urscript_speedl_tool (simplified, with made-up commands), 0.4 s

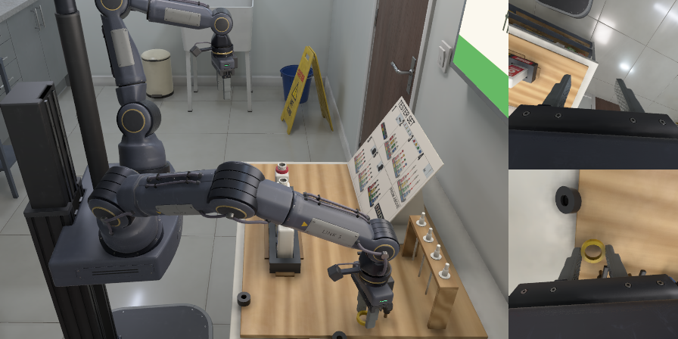R 252 863 743, 0 100 0, -22 0 98, 37. L -101 613 1443, 0 100 0, -31 0 95, 67. Base. Camera 907, 0 53 85, 100 0 0

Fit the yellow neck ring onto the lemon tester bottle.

right: speedl(in_tool([0.011, 0.054, -0.153, 0.02, 0.01, -0.16]), a=5)
right: rq_move(199)
left: speedl(in_tool([0.000, 0.000, 0.000, 0.00, 0.00, 0.00]), a=5)
left: rq_move(99)
set_base([0.000, 0.000, 0.000])
